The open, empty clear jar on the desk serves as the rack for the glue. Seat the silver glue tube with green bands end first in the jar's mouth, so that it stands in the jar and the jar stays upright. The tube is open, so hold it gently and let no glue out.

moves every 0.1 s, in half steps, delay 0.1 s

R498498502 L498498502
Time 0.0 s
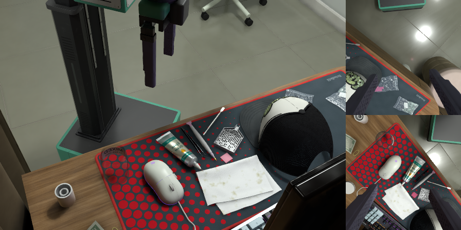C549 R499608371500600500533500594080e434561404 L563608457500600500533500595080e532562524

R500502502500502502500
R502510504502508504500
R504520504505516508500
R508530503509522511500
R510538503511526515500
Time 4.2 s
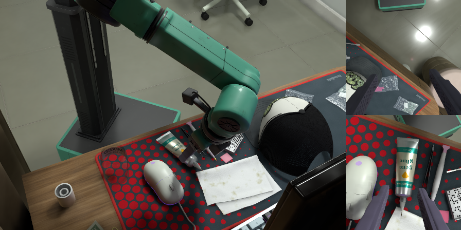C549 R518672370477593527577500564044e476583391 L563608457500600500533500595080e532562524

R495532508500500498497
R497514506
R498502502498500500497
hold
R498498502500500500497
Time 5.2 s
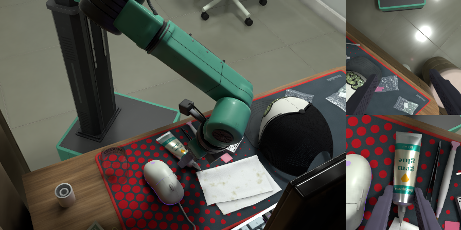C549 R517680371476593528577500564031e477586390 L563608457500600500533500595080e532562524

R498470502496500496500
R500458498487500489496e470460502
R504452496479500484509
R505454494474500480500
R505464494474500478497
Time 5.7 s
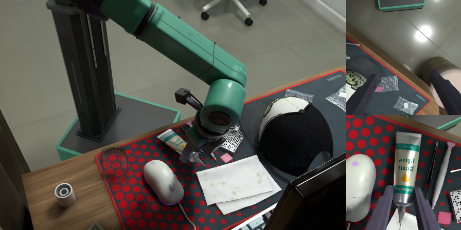C549 R518672370484597519577500564030e470578391 L563608457500600500533500595080e532562524

R507470493474500476496
R509472491472500476509
R507472489472502478500
R507474489472504478500e470464523
R507476487472506478500e472470520
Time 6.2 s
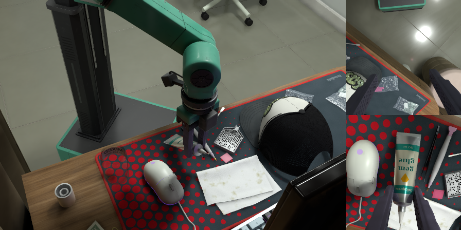C549 R520664367505600494577500564029e456567395 L563608457500600500533500595080e532562524

R505478488472508478500e473476518
R503480488472512480500e477482516
R503480490472516480500e481490512
R501478492472518482500e476502502
R500470496475520484500e473512494
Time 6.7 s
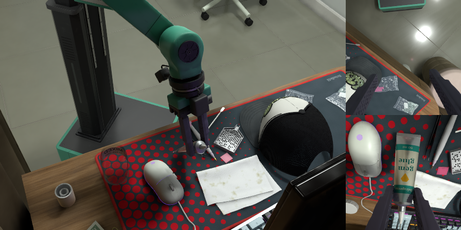C549 R521659364521592467583501556029e449561400 L563608457500600500533500595080e532562524

R496458496481526490500e475514492
R490450499487532493500e479512494
R484446497494536497500e486506497
R476444496498536500500e493494507
R465444493500536502500
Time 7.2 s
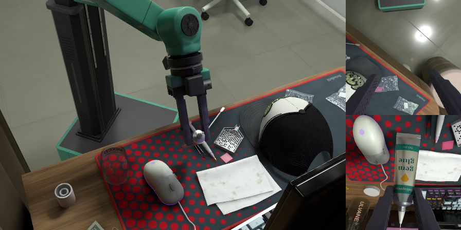C549 R519649362518584449594500533029e443563399 L563608457500600500533500595080e532562524

R455448494500538500500e485494509
R445460492500538500500e476506502
R439472491500534502500
R445484490498530502500
R455490494498524502500
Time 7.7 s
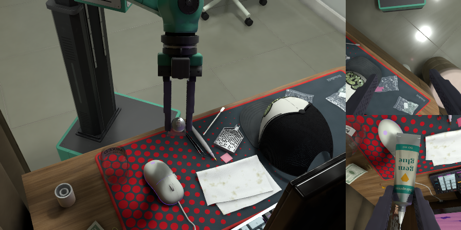C549 R507637360500584446600500500029e437562402 L563608457500600500533500595080e532562524

R476494498 L500500504
R490496501500504500500
hold
hold
R494494502496504502500e504504496
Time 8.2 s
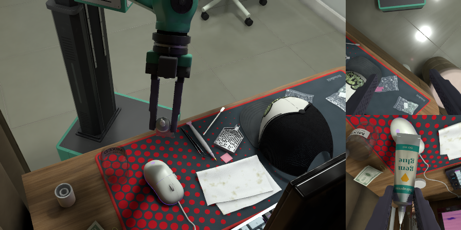C549 R501636359494584446599500489029e436561403 L564608457500600500533500595080e532562524

R486490501495508506500e507508491
R476488500491516511500e513508487
R468484499487522515500e523500490
R464482499486524519500e532494495
R460482499486526519500e531500491
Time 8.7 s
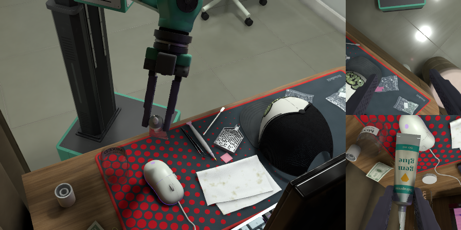C549 R497634358482579442597507478029e438561402 L563608457500600500533500595080e532562524

R458482497486526519500e527508486 L498498504
R458482497484526519500e531504487
R458484497484526521500
R458484497484526521500
R458488499486526519500
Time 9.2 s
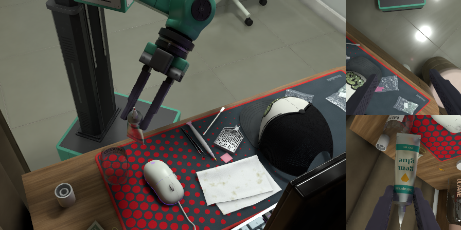C549 R486630357454565440587519454029e446561400 L563608457500600500533500595080e532562524

R460494499485524517500
R468502501487520515500
R480510502489516513500
R492520501495510506500
R500526498
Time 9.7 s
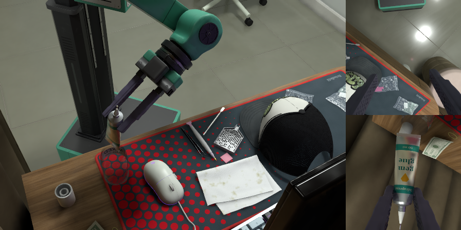C549 R478630356433549444572525435029e455562399 L563608457500600500533500595080e532562524

R504522498
R504514498
R500510500498500498500
R495512506496500494500
R487520513489498487500
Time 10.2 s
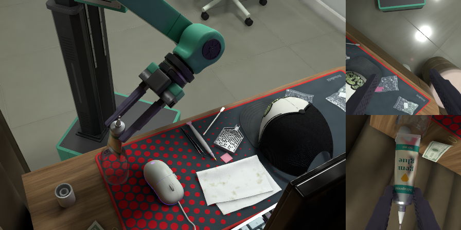C549 R478636355432548445571524433029e458564397 L563608457500600500533500595080e532562524

R481530518482498481500
R480544520482500479500
R483556517486502481500
R489558511491502487500e515520487
R493554507496500494500
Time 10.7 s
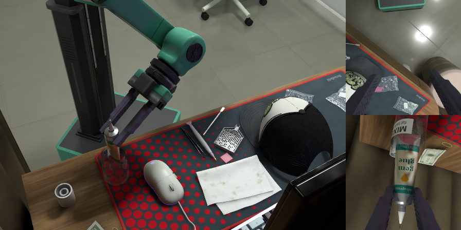C549 R474646359439550439573505432029e455566395 L563608458500600500533500595080e532562524

R496538504
R498522504
R500508502
hold
hold
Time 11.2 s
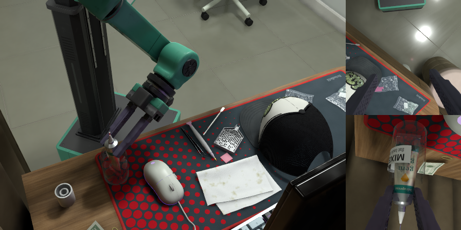C549 R474655359440551438573502432029e458570393 L563608457500600500533500595080e533562524

hold
R498498502498500500510
R498498502498500498509
hold
R498498502500500500500
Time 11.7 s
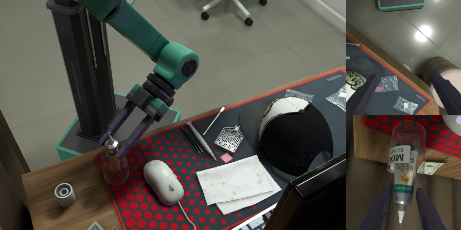C549 R474655359441551437573501432039e458570393 L564608457500600500533500595080e533562524

R502492506500500500516
R507480511
R514462519
R520442526
R522430528
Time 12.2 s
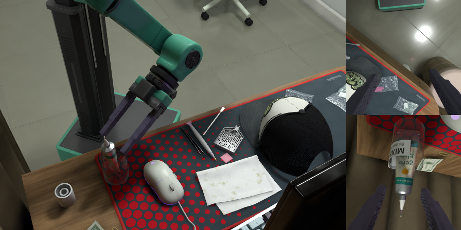C549 R476650362441551437573500432054e457569394 L563608457500600500533500595080e533562524

R520426524
R516434519
R511450513e497480516
R505470510
R500486506
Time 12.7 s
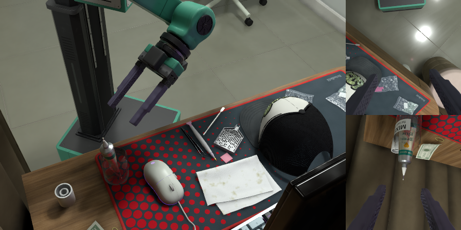C549 R481634366441551437573500432054e454562398 L563608458500600500533500595080e532562524

hold
hold
hold
hold
hold
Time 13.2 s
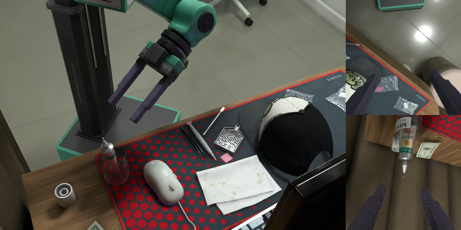C549 R481633367441551437573501432054e454561399 L563608457500600500533500595080e532562524

hold
hold
hold
hold
hold
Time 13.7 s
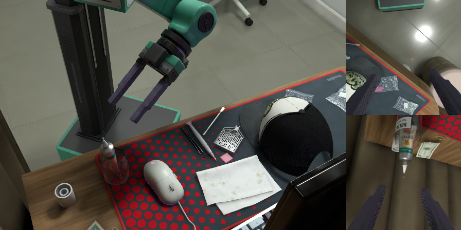C549 R481633367441551437573501432054e454562399 L563608458500600500533500595080e532562524

done
